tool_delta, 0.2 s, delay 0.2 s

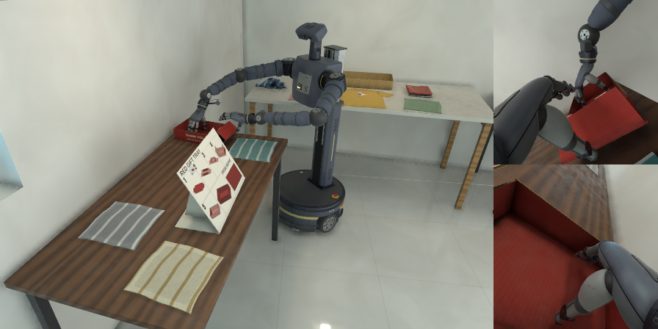R -302 880 1946, -1 100 -2, -48 -3 -88, 96, tips 15 -12 123, 21 101 126, 4 106 125, -12 107 122, -28 103 103. L -111 806 1861, -59 76 27, 69 64 -32, 96, tips 15 12 123, 21 -105 124, 4 -106 125, -13 -106 121, -28 -103 103. Base. Camera 1703, -1 50 87, 100 1 0

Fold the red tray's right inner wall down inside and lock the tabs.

R501498521t500501500i500504498m500499500r500499500l500501500 L504506515500499499500t500500500i500499500m500500500r500500500l500499499 B500500500
